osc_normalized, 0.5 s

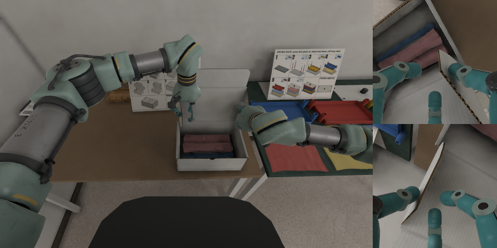R 535 -219 264, 78 -4 -63, 5 100 -1, 25, tips 0 -30 147, 14 8 147, -14 8 147. L 537 -1 266, -2 0 -100, 1 100 0, 40, tips 0 28 146, 24 -14 147, -24 -14 146. Base. Head 0 50. Camera 104 -2 725, 64 0 -77, 0 -100 0

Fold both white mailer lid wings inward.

[0.008, -0.046, -0.008, 0.001, 0.001, -0.015, 0.83, 0.000, 0.000, 0.000, -0.041, -0.025, 0.002, 0.035, -0.022, 0.001, 0.000, 0.000, 0.000, 0.000, 0.000, 0.000, 0.46, 0.000, 0.004, 0.006, 0.000, 0.000, 0.000, 0.000, 0.000, 0.000, 0.000, 0.000, 0.000, 0.000, 0.000]
